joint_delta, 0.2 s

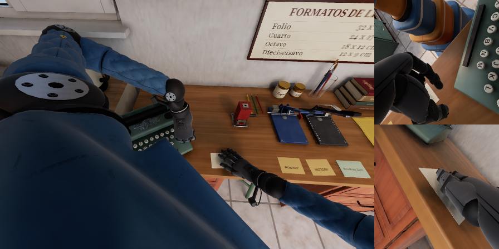R joints 65 0 -130 61 -143 -6 -140, 402 104 775, 3 19 -98, 17 97 20, 28, tips 58 103 74, 33 142 96, 6 153 102, -22 144 97. L joints 63 81 -94 130 74 -53 -91, 313 323 949, 51 12 -85, 59 67 45, 15, tips 17 -25 123, 25 -68 125, 6 -44 75, -13 -40 67. Torso joints 479. Camera 78 58 1475, 40 45 -80, 75 -66 0

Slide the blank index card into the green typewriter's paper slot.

R491493494481500490501501t500500500i500501500m500500500r500500500 L500500500500500500500501t500500500i499500500m500501500r500500500
